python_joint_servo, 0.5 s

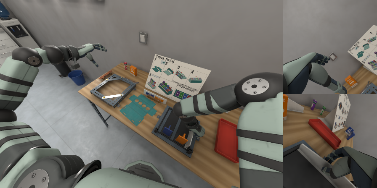R joints 122 4 33 116 68 -18 113, 401 -240 59, 15 -4 -99, -32 -95 -1, 16, tips 12 25 104, 20 53 105, 6 53 105, -8 34 53. L joints 100 80 111 96 45 -14 -84, 564 355 371, 51 -33 -80, -74 31 -60, 81, tips 13 10 103, 18 -89 104, 3 -89 105, -11 -90 102. Torso joints 765. Base. Camera 131 20 635, 64 15 -75, 23 -97 0
right.servo_j([2.132, 0.076, 0.580, 2.033, 1.181, -0.312, 1.967])
right.gripper.move(0.016)
right.move_thumb(0.012, 0.025, 0.104)
right.move_index(0.020, 0.053, 0.105)
right.move_middle(0.006, 0.053, 0.105)
right.move_ring(-0.008, 0.034, 0.053)
left.servo_j([1.742, 1.392, 1.929, 1.667, 0.786, -0.238, -1.473])
left.gripper.move(0.081)
left.move_thumb(0.013, 0.010, 0.103)
left.move_index(0.018, -0.089, 0.104)
left.move_middle(0.003, -0.089, 0.105)
left.move_ring(-0.011, -0.090, 0.102)
torso.move(0.765)
base.move(0.000, 0.000, 0.000)

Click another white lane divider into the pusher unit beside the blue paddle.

right.servo_j([2.282, 0.160, 0.428, 1.902, 1.125, -0.243, 1.479])
right.gripper.move(0.020)
right.move_thumb(0.012, 0.024, 0.104)
right.move_index(0.020, 0.056, 0.105)
right.move_middle(0.005, 0.056, 0.105)
right.move_ring(-0.008, 0.034, 0.054)
left.servo_j([1.742, 1.390, 1.929, 1.667, 0.786, -0.237, -1.473])
